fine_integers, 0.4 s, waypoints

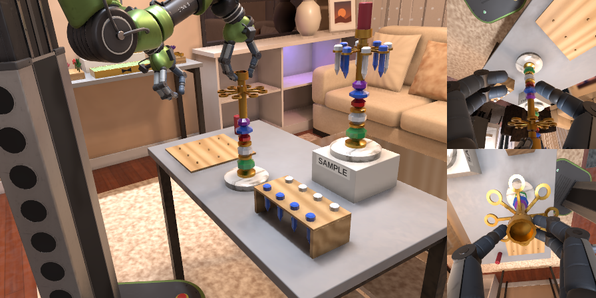R 407 146 331, -1 -1 -100, -89 -46 1, 36, tips 0 -29 145, 12 25 147, -12 24 147. L 219 181 268, 31 -14 -94, 42 91 0, 36, tips 0 27 129, 12 -26 131, -12 -26 131. Base. Camera 379 -888 538, -3 92 -39, 100 1 -7
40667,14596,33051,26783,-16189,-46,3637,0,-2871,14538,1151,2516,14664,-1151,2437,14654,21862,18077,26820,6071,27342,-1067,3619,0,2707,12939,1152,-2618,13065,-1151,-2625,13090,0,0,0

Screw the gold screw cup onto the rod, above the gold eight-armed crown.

40794,14614,33120,27823,-14522,50,1911,0,-2036,14337,1151,1834,14520,-1152,1888,14480,21844,18129,26814,6072,27345,-1061,3645,0,2748,12943,1151,-2644,13074,-1152,-2668,13093,2,-1,0
